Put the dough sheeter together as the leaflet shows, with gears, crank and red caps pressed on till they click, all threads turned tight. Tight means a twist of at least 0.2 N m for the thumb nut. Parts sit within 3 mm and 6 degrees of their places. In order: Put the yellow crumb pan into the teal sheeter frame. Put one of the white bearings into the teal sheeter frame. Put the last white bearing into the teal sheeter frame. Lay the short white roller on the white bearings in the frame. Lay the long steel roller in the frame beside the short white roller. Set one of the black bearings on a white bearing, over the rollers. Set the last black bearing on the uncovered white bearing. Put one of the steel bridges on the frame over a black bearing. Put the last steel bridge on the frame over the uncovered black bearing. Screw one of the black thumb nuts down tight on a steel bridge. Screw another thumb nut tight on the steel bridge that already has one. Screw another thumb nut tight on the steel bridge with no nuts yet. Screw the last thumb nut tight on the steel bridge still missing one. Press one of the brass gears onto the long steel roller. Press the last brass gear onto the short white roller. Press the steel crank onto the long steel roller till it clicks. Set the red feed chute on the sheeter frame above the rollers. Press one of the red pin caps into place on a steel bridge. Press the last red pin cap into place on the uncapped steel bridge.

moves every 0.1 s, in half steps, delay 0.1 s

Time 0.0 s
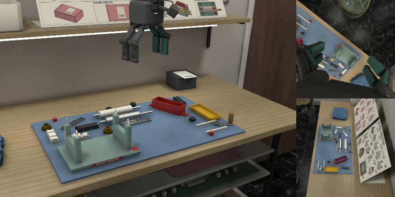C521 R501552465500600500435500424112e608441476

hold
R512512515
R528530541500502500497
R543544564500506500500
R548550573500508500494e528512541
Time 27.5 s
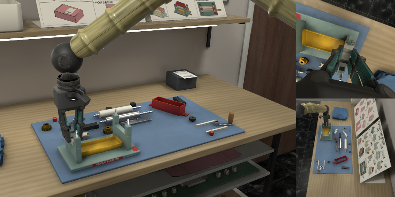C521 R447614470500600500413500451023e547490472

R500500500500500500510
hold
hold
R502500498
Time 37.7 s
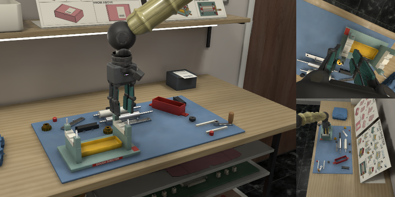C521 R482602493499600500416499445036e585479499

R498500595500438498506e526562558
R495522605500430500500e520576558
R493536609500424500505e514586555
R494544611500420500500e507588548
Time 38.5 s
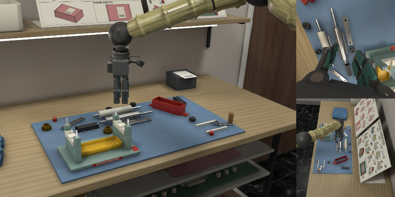C521 R479608535500600499500499400052e591510520

R495534567504454502503e481552506
R496522543504466502500e478540500
R500516520502476502500
R502512502502484502500
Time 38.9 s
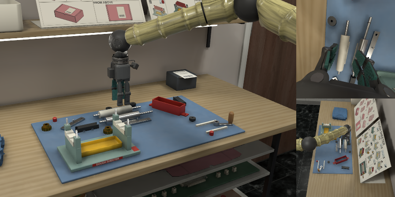C521 R477620556501600498541498409055e588519522

R503510492504490502500
R504502485
hold
hold
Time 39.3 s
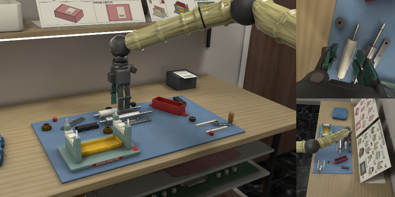C521 R477625560500600499548499412055e589519522

hold
R492478485498500504483
R489486487
R487490489
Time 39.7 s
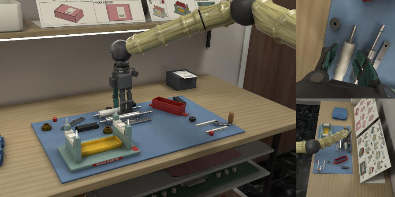C521 R479629559503600501548499412055e589520522

R485484490
R483484492
R481486494497502506490
R483486496494502505490
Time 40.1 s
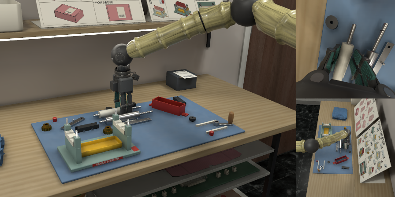C521 R480632558502600502548501412040e587522522

R490490497496502500490
R500506500498500498490
R502508500
R504508502500500500500
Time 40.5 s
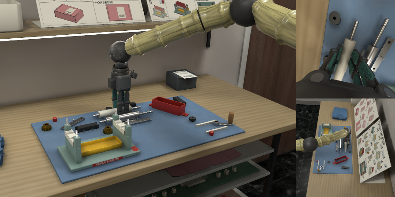C521 R477630557500600500548500412029e586522521

hold
hold
hold
R504486498
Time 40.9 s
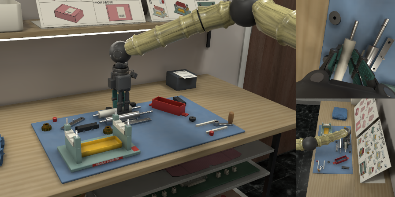C521 R477630557500600500548500412029e585523521

R501464494
R498452478e496502500
R494450458
R488448429
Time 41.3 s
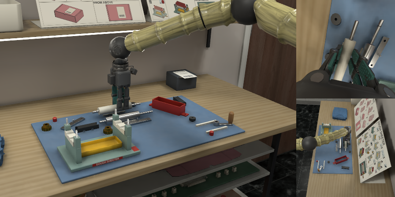C521 R477624556500600500548500412029e586521521

R484442405
R482440391e480480484
R482438385e474486483
R482440383e470490481
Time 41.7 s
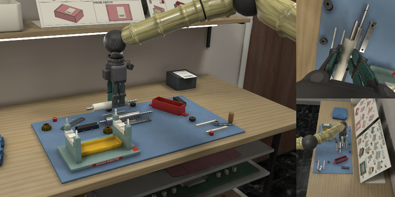C521 R474616544500600500548500412029e588511519

R479442382500498500500e463490478
R478444384e461496478
R476448388e460502480
R478456392e462508482
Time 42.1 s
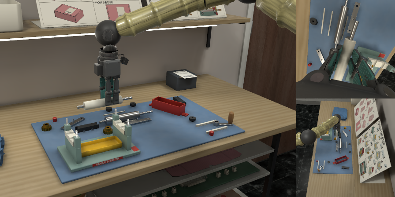C521 R469604519500600501549501413029e585500513

R481464397e464510484
R489486413e471518491
R496506428e476526501
R507532449
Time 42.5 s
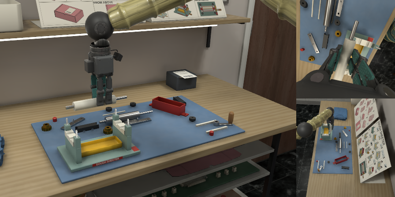C521 R466596497500600501549501413029e579493505

R511550467
R509558491
R503554510
R500540520
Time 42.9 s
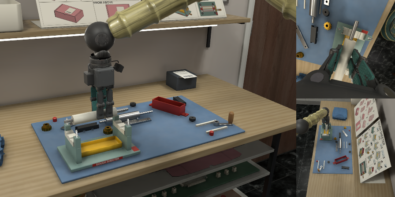C521 R468601485500600502549501413029e576496505

hold
hold
hold
hold
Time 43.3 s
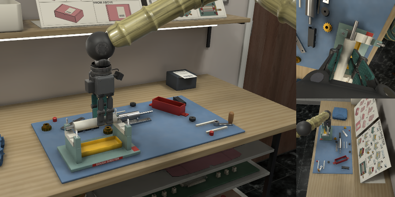C521 R467609489500600499549499413029e575498505

R502492484502498500500
R503498486
R503502490
R502506496
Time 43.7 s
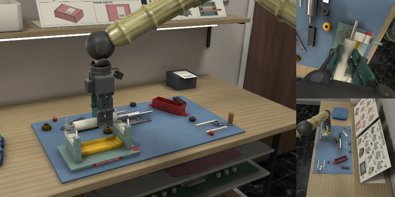C521 R467608488500600500549500413029e575496504

R502510500
R500512502
R499514506
R499514508498500502500e499526514
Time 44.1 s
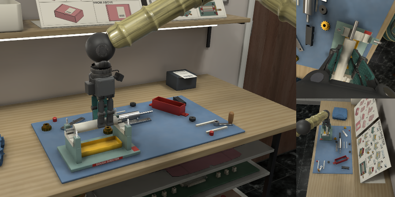C521 R468609486500600501549500413029e574497504

R499516508e499522512
R497516510e499512506
R498508504e498506502
R500498496500500500510
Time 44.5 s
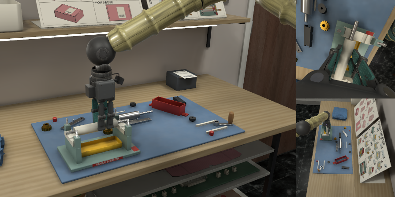C521 R468613488500600500549500413030e574501506

R502498496502500500508
R502498496
hold
hold
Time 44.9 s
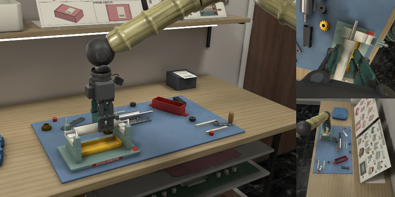C521 R468613487501600500549500413038e573500506

hold
hold
R500480502
R502458500
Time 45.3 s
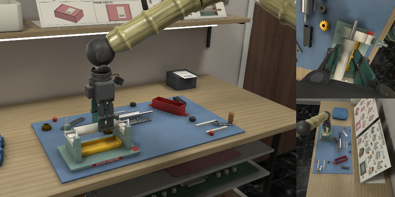C521 R468613487500600500549500413038e573501506

R505450508498500500500
R508458523498500500505
R511458551496500498500e533510527
R516460579496500496505e538520534
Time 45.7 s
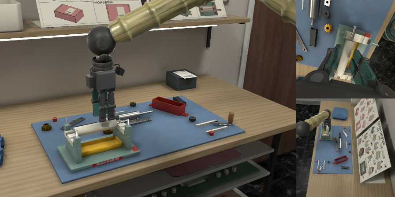C521 R468604490500600499549499413042e577498507

R520478596496500496500e536526534
R520496598498502498505e531526529
R520518594502502500500e527532527
R524538592504500502500e523538528
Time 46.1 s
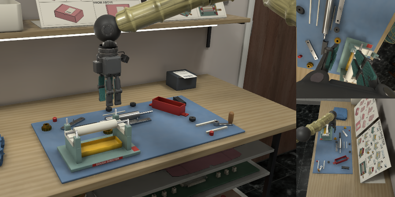C521 R472599509502600495549495413052e585503515

R526550590506500501500e521546528
R527556586506500501500e517546524
R526558576504500502500e512546521
R523554562504500502503e506544517
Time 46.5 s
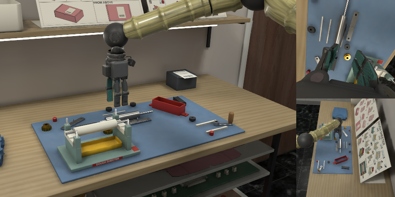C521 R477610530501600497549497413052e590511520

R516546537e497540512
R509538513
R506518497
hold
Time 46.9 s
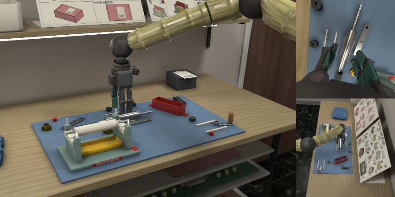C521 R480622541500600498549498413055e592517523

R503488488
hold
hold
hold
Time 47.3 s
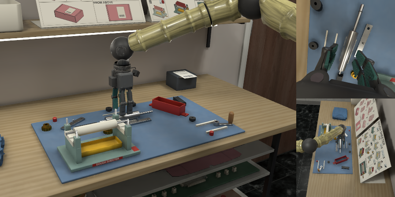C521 R480622542500600499549499413055e593515523

hold
R503500492
hold
R501504494500500500486
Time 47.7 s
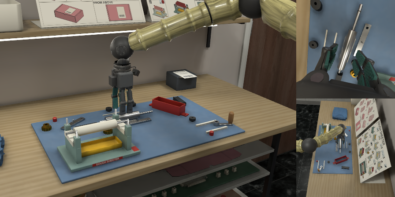C521 R480622541500600499549500413055e593515523

R502516496
R504532498
R504538498
R502534498
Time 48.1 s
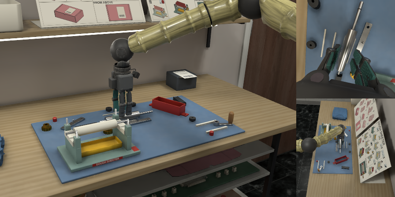C521 R480624540500600500549500413041e592516523

R502522498
R502510496
R502502496
hold
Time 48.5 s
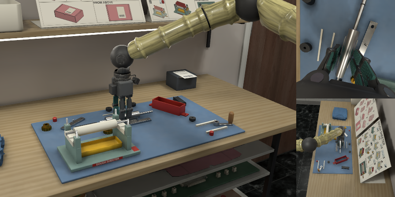C521 R480630541500600499549500413041e590518522

hold
R504500496500500500480
hold
hold
R502500496
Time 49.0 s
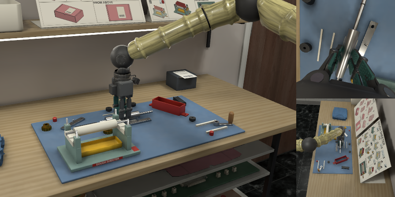C521 R480630541500600499549499413029e590518522

hold
hold
R501476494
R501452488504500502500e500506502
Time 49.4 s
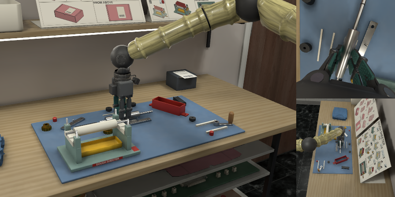C521 R480630541500600499549500413029e590518522

R494432466511500507500e508486499
R492424445519500510500e505466491
R488420425523500512500e496450480
R487422413528500513500e489442471
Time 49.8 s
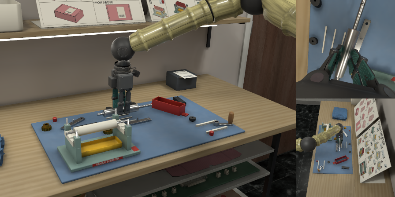C521 R479619536495600507548508413029e593510521

R486424407530500515500e480442464
R484426407530498515500e476446460
R484430409530498515500e472456459
R485440413530500517500e468464459
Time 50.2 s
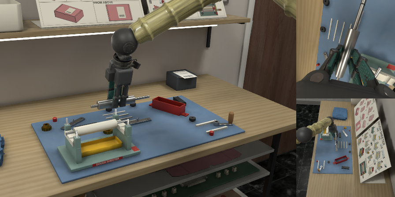C521 R476605520485595527546531417029e591487509

R485456415530500517500e459472456
R483476415528500517500e449482453
R483500413528500517500e436494448
R483522417528500515500e424506444
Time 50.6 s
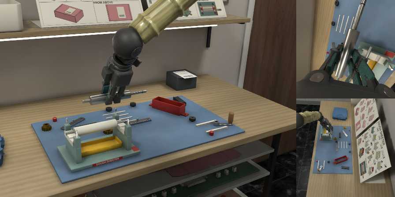C521 R473594500473583548540555427029e582472492

R482536423526498513500e415516441
R483546435524498514500e417522440
R485552455517500512500e426524444
R491552471511500509500e439526454
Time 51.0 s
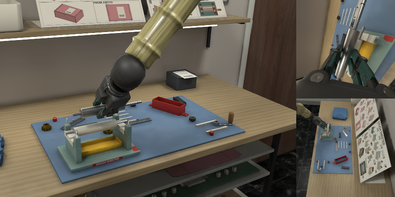C521 R470597481465569563534572440029e565472475

R495536474509500505500e457524470
R502524478
R505512487
hold
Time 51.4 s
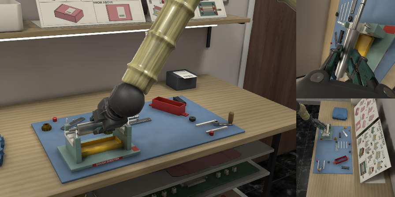C521 R468608476462562568530578445029e555477468

hold
hold
hold
R502494496502500502500
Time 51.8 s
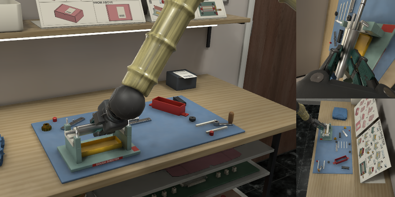C521 R468610475462562568530578445029e554477469

R503494494
R502498496
R500506500
R500508500
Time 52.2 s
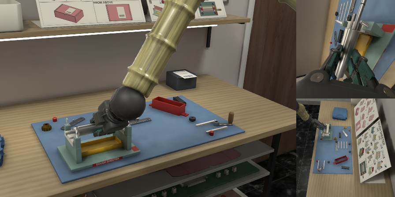C521 R468609475461561569529579446029e554478468

R502506498
R504504496
R502506498
R500508498
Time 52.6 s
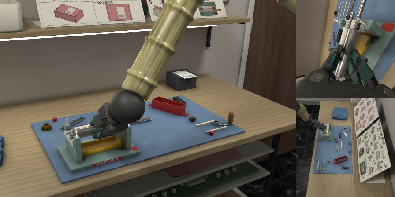C521 R468612475461562569529579446029e553479468

R500508498
R502506498
R502502498
R502500498
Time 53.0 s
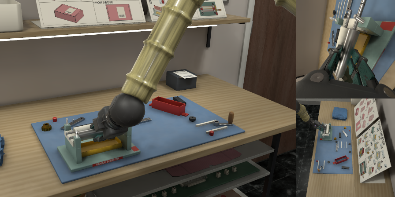C521 R468614475461562569529579446029e551480467

R502502498500500500510
R502502498500500500509
hold
R500498500
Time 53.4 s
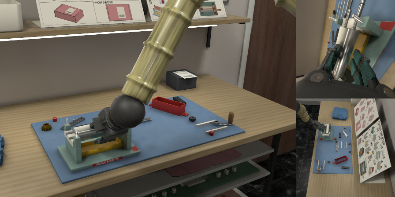C521 R468615475461561569530579446039e551480467

hold
hold
hold
R509488487
R515476474e512482499
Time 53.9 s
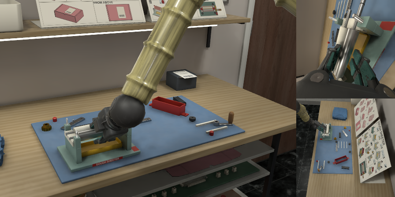C521 R468615475461561569530579446038e551480467

R519462468
R517454468
R515446472
R513442474e532462495
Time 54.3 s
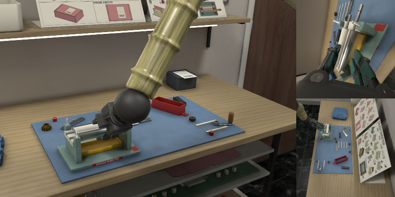C521 R471609470461561569529579446038e554475466

R510448481
R507462487
R503480494
hold
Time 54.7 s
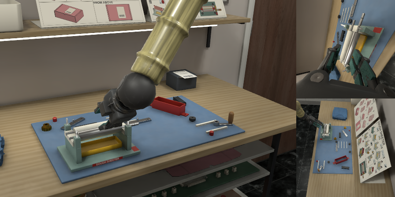C521 R473597465461561569530579446038e560468465

hold
hold
hold
B504500502
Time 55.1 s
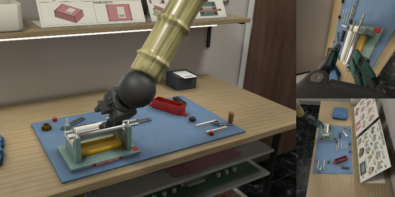C521 R474597465461561569530579446038e560468464

B516500508
B531500515
B544501521
R494504497 B550501525
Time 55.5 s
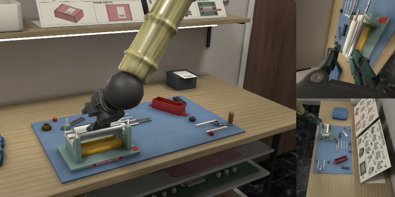C521 R462596458459561567531579447038e552467461

B550501523
B542501520
R504496502 B530501514
B514500506
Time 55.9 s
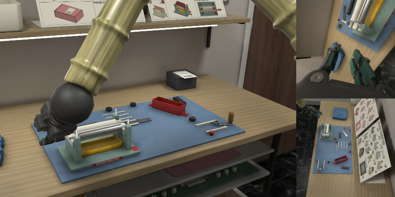C521 R438597441455561565534579449038e525468448

hold
hold
hold
hold
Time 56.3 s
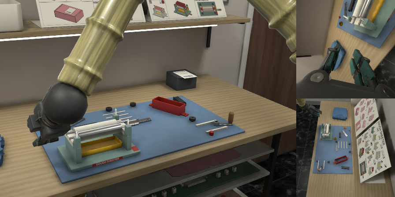C521 R435596438454561565535579449038e521467446

hold
hold
hold
hold
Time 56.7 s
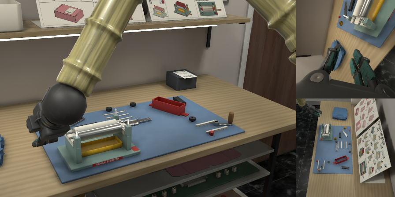C521 R434596438454561565535579449038e521468446

hold
R508500535494500497500
R518500573487502493503
R524500598481502488500e569506605
